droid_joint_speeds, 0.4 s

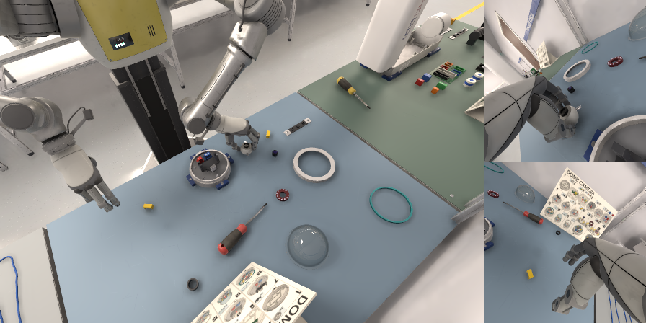R joints 101 82 -117 127 -132 47 -93, 516 -299 143, 0 0 -100, 100 0 0, 82, tips 11 2 134, 26 100 135, 7 100 135, -11 43 71. L joints 91 24 -113 97 -116 97 -23, 545 140 30, 14 22 -97, -51 -82 -26, 36, tips 14 -24 134, 25 -77 135, 7 -76 135, -11 -44 64. Torso joints 775. Base. Camera 1004 -169 705, -50 31 -81, 58 81 -4

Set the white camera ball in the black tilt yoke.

[0.00, 0.00, 0.00, 0.00, 0.00, 0.00, 0.00, 0.21, 0.000, 0.000, 0.000, 0.000, 0.000, 0.000, 0.000, 0.000, 0.000, 0.000, 0.000, 0.000, 0.30, 0.12, 0.10, 0.31, 0.07, 0.04, -0.14, 0.80, 0.002, 0.000, -0.002, 0.000, 0.000, 0.000, 0.000, 0.000, 0.000, 0.000, -0.002, -0.004, 0.000, 0.000, 0.000, 0.000]
